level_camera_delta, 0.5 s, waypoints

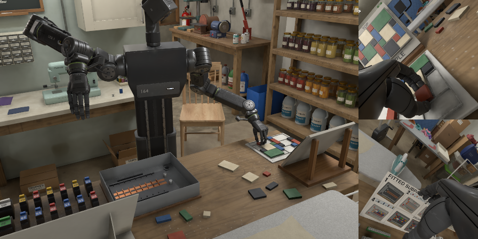R -308 376 944, 0 100 0, 22 0 -98, 81, tips 13 -10 103, 18 89 104, 3 90 105, -11 90 102, -24 88 86. L 405 811 1500, 10 97 -21, -43 23 87, 25, tips 12 -20 104, 20 -57 106, 5 -58 105, -9 -36 47, -18 -35 43. Base. Camera 837, -1 41 91, 100 3 0

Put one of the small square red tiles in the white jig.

R500500500500500500500 L500500500500500500507t500503500i500495500m500498500r500501500l500500500 B500500500
